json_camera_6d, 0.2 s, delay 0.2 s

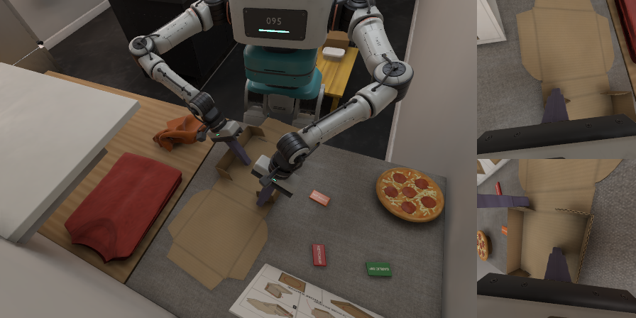R 29 8 922, 56 70 45, -63 0 78, 0. L 72 135 812, -23 63 74, -83 -52 18, 0. Base. Camera 770, -11 -58 -81
{"right": {"position": [0.029, 0.008, 0.922], "rotation": [-0.542, 0.718, -0.438, -0.631, -0.003, 0.776], "gripper": 0.000}, "left": {"position": [0.072, 0.135, 0.812], "rotation": [-0.504, 0.578, -0.642, -0.833, -0.523, 0.183], "gripper": 0.000}, "base": [0.000, 0.000, 0.000]}

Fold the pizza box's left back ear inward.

{"right": {"position": [0.030, 0.014, 0.931], "rotation": [-0.548, 0.716, -0.434, -0.637, -0.020, 0.771], "gripper": 0.000}, "left": {"position": [0.107, 0.100, 0.836], "rotation": [-0.545, 0.561, -0.623, -0.835, -0.435, 0.337], "gripper": 0.000}, "base": [0.000, 0.000, 0.000]}
